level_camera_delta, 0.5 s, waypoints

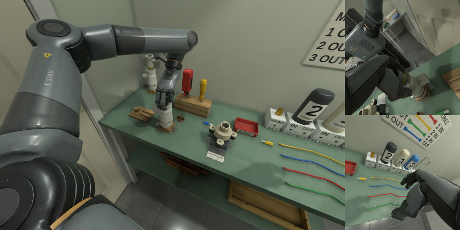R 442 250 162, 0 100 0, 85 0 52, 74, tips 17 1 123, 28 92 125, 6 92 124, -13 40 67. L -31 331 455, 0 100 1, 32 -1 95, 46, tips 19 -14 124, 26 -77 124, 6 -77 124, -14 -43 57. Base. Camera 483, 0 66 75, 100 0 0

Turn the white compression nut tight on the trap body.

R500500500500500500499t500500500i500500500m500499500r500500499 L500500500500513500485t503446477i498530491m500527490r500500500 B500500500
